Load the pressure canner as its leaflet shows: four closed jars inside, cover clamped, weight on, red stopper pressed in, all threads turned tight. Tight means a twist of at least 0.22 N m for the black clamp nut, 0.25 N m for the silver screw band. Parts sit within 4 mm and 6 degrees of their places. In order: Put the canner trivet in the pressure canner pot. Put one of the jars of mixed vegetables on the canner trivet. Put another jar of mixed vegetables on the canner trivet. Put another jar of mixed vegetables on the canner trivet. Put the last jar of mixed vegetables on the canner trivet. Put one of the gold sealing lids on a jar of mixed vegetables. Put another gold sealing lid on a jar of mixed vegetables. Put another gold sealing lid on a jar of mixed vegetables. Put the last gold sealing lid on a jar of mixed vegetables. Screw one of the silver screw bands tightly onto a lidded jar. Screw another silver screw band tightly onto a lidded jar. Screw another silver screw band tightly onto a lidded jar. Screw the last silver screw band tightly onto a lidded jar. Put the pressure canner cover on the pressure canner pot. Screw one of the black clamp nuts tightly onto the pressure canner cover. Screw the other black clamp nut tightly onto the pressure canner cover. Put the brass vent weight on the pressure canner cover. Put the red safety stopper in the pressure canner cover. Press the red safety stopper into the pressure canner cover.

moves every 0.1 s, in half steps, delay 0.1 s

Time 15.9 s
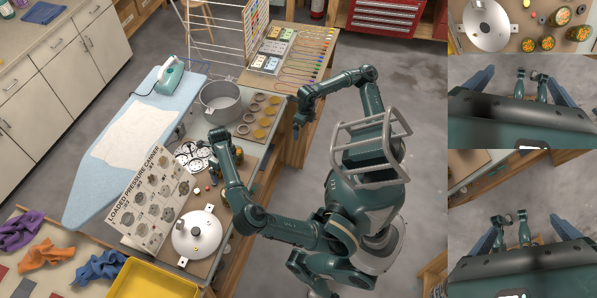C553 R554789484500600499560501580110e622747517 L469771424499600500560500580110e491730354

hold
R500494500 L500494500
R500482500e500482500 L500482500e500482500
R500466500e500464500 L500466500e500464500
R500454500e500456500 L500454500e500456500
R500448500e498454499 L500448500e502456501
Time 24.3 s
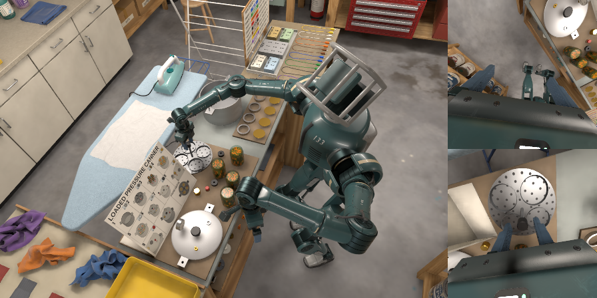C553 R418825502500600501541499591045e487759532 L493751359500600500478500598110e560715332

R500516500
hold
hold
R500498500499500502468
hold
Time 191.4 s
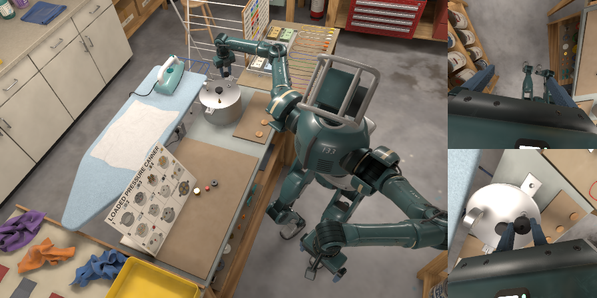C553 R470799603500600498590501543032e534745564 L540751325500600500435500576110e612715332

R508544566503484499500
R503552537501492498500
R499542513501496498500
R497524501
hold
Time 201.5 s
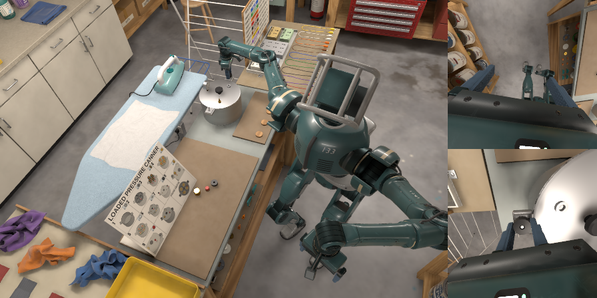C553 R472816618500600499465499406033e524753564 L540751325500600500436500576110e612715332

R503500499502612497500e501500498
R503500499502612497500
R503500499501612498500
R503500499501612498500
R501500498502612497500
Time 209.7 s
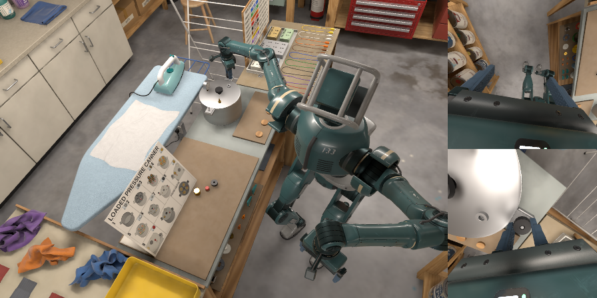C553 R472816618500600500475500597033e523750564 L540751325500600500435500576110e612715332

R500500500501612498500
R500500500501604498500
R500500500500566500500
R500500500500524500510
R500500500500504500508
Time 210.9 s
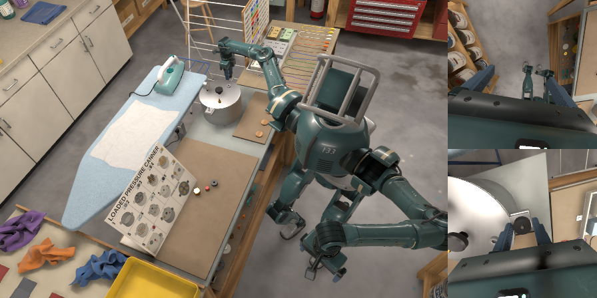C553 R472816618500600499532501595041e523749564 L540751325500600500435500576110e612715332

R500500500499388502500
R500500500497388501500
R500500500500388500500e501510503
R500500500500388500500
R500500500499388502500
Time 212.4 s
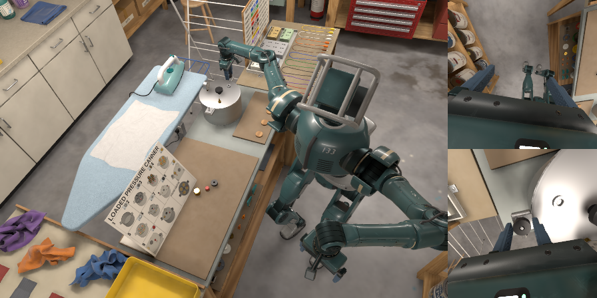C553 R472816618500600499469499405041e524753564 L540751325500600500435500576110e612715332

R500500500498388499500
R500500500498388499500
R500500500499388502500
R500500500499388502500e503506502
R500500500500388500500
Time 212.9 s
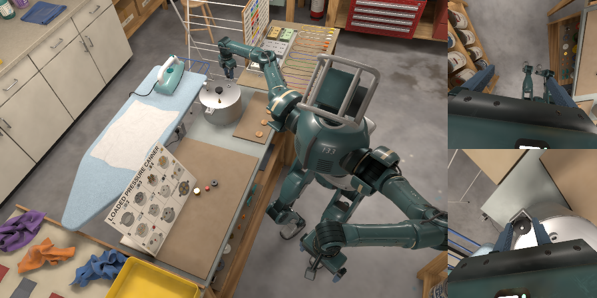C553 R472816618500600499567499426041e524753564 L540751325500600500435500576110e612715332

R500500500500388500500
R500500500498388499500
R500500500498388499500
R500500500499388502500e502508501 Le501500498
R500500500499396502484
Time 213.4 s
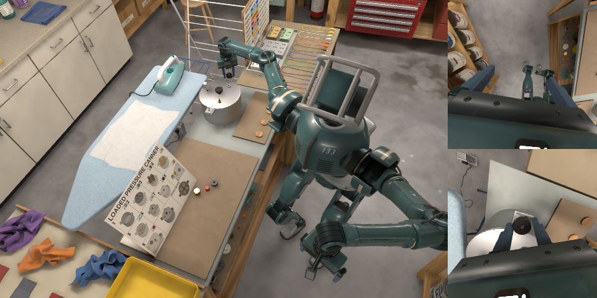C553 R472816618501600499598500522041e524754564 L540751325500600500436500576110e612715332

R500502500500434500500
hold
R500500500
R500500500500508500500
R500500500500546500500
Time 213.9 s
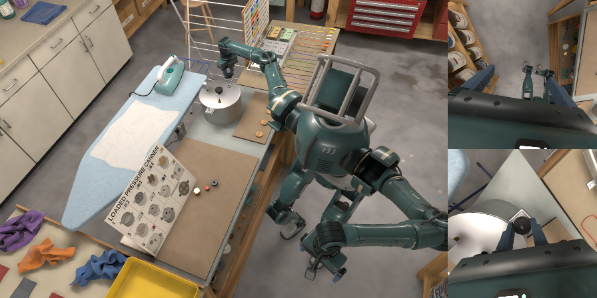C553 R472816618500600499582500558033e524755564 L540751325500600500436500576110e612715332

R500500500501590498500
R500500500501608498500
R500500500501612498500e498504499 Le500500500
R500500500501612498500
R502500501501612498500
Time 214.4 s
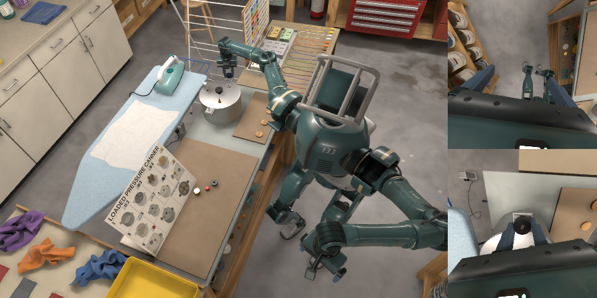C553 R472816618500600499597500475033e524755564 L540751325500600500435500576110e612715332

R502500501501612498500
R502500501501612498500
R503500499501612498500
R503500499501612498500e498502499 Le500500500
R503500499499614497500
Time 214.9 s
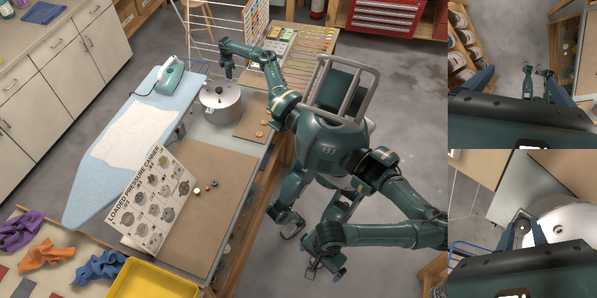C553 R472816618499600499527499404033e524753564 L540751325500600500435500576110e612715332

R503500499499612497500
R503500499501612498500
R503500499501612498500
R503500499499612497500e498500499
R503500499499612497500
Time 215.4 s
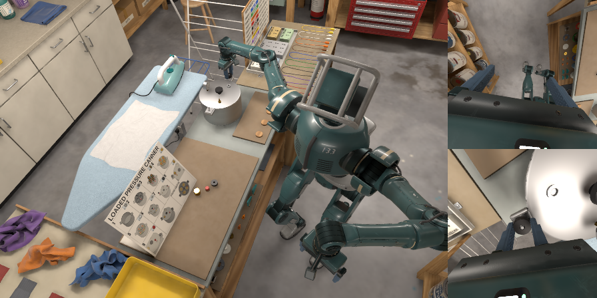C553 R472816618499600499430499429033e524753564 L540751325500600500435500576110e612715332

R501500498501614498500
R501500498501612498500
R501500498499612497500e498502499
R501500498499612497500
R501500498499614497500
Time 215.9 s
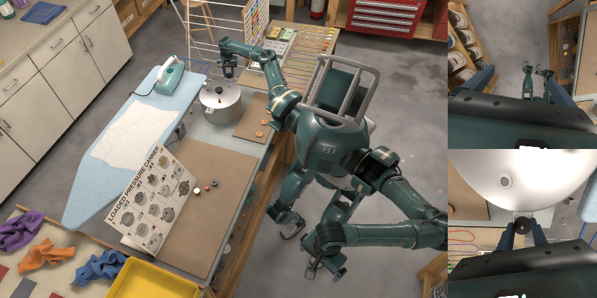C553 R472816618499600499404499526033e524752564 L540751325500600500436500576110e612715332

R501500498499612497500
R501500498499612497500
R501500498499612497500
R501500498499612497500e496500500
R501500498499612497500
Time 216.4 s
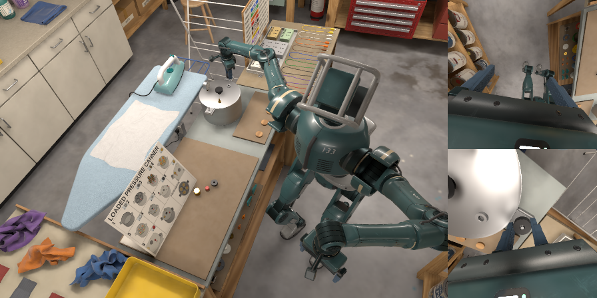C553 R472816618499600500475500597033e524750564 L540751325500600500435500576110e612715332

R500500500499612497500
R500500500500604500500
R500500500500566500500
R500500500500524500510
R500500500500504500508
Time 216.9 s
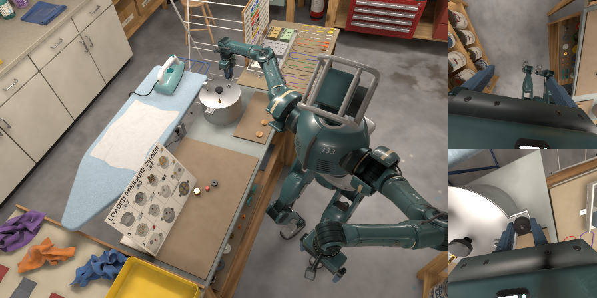C553 R472816618500600499553501585033e523749564 L540751325500600500435500576110e612715332

hold
hold
hold
hold
R500500500500452500500
R500500500500404500500
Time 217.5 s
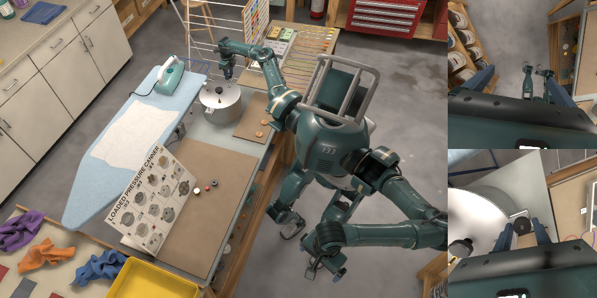C553 R472816618500600499550501587041e523749564 L540751325500600500435500576110e612715332

R500500500499384502500e506512501
R500500500499384502500
R502502501500384500500
R500500500500382500500
R500500500498382499500
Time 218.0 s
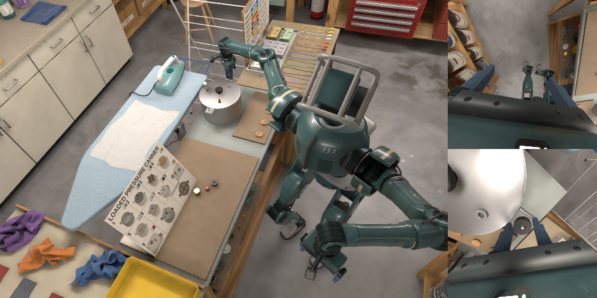C553 R472817618500600500448500585041e524751564 L540751325500600500435500576110e612715332

R500500500498384499500e497510501
R500500500499384502500
R500500500499390502484
R500500500500430500500
hold
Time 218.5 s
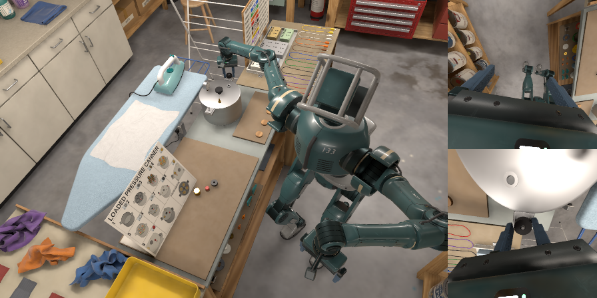C553 R472817618500600499400500499035e524752564 L540751325500600500435500576110e612715332

hold
R500500500500506500500
R500500500500538500500
R500500500501574498500
R500500500501590498500e501502498
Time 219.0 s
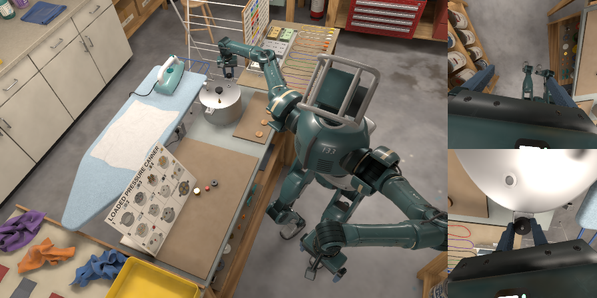C553 R472817618500600499401500514033e524752564 L540751325500600500435500576110e612715332

R500500500501592498500
R501500498501592498500
R503500499501592498500
R503500499501592498500
R502500501501590498500
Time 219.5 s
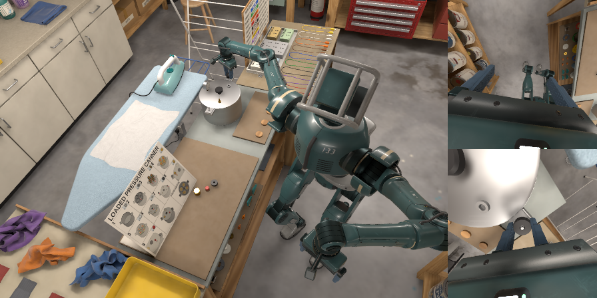C553 R472817618500600499446500584033e524751564 L540751325500600500435500576110e612715332

R502500501501578498500
R501500498501564498500
R503500499501552498500e502502501
R503500499501544498500
R503500499501538498500
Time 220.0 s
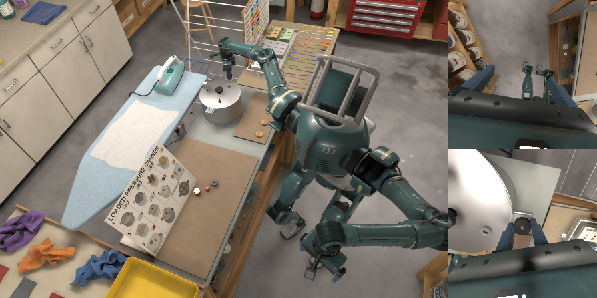C553 R472817618500600499507501600033e523750564 L540751325500600500435500576110e612715332

R503500499501532498500
R503500499501526498500
R503500499501520498500
R503500499501512498500
hold
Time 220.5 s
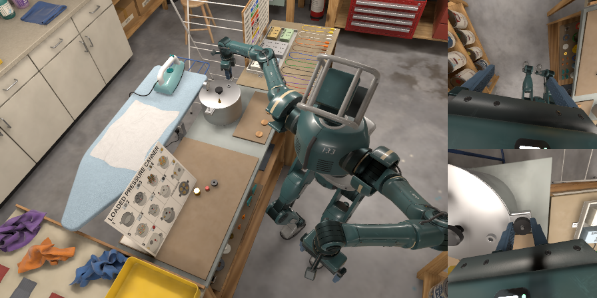C553 R472817618500600499530501595033e523750564 L540751325500600500435500576110e612715332

hold
R500500500500500500500
hold
hold
hold
R500500500500500500511
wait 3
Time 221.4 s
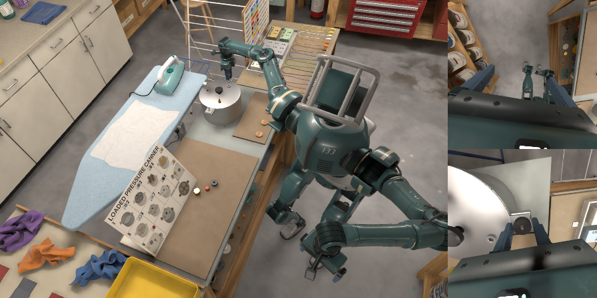C553 R472817618500600499531501595044e523750564 L540751325500600500435500576110e612715332

hold
hold
R500472500500482500500
R501444498500458500500
R501422487500432500500
R496414469500410500508
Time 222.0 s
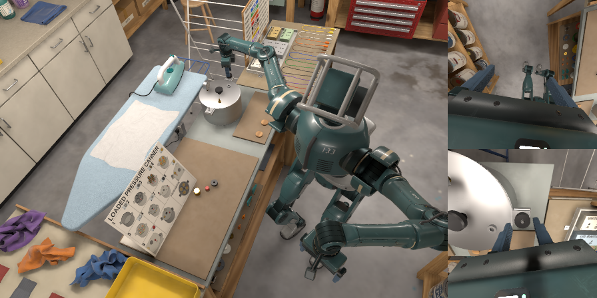C553 R472809618500600499510501600044e524747564 L540751325500600500435500576110e612715332

R490434444500398500500e543464496
R487466419500396500500e550480498
R485496403497404501500e552492497
R485516396497414501500e542498498
R482526392498418499500e532506498
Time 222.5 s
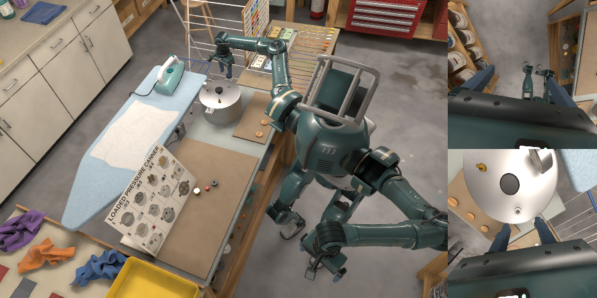C553 R469798598500600500427500568052e535738563 L540751325500600500435500576110e612716332

R482528392500420500500
R484528393497420501500
R484528393497420501500
R483526395497420501500e493514503
R483526395497420501500e485520505
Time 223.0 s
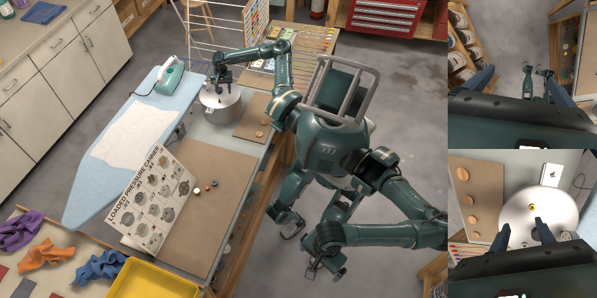C553 R465805569500600500400500498052e540739562 L540751325500600500435500576110e612715332

R484526393498420499500e478516505
R483526395500420500500
R483526395499420502500
R483526395499420502500e450514502
R485526396500420500500e439516500
